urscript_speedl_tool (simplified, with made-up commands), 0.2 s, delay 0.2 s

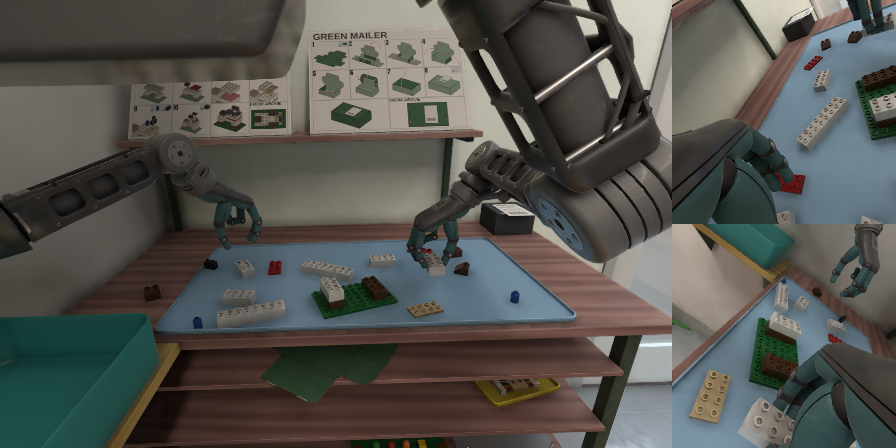R 196 318 647, 1 100 1, -100 1 2, 27, tips 15 24 124, 24 66 126, 6 66 126, -10 41 57. L -215 273 675, 0 100 -1, -70 0 -72, 43, tips 15 -18 124, 24 -76 126, 6 -76 125, -10 -40 66. Base. Camera 399, -1 34 94, 100 3 0

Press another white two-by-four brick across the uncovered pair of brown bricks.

right: speedl(in_tool([-0.015, 0.194, 0.000, 0.00, -0.03, -0.57]), a=5)
right: rq_move(223)
right: set_thumb([0.000, 0.000, 0.000])
right: set_index([0.000, 0.000, 0.000])
right: set_middle([0.000, 0.000, 0.000])
right: set_ring([0.000, 0.000, 0.000])
left: speedl(in_tool([0.000, 0.000, 0.000, 0.00, 0.00, 0.00]), a=5)
left: rq_move(140)
left: set_thumb([0.000, 0.000, 0.000])
left: set_index([0.000, 0.000, 0.000])
left: set_middle([0.000, 0.000, 0.000])
left: set_ring([0.000, 0.000, 0.000])
set_base([0.000, 0.000, 0.00])
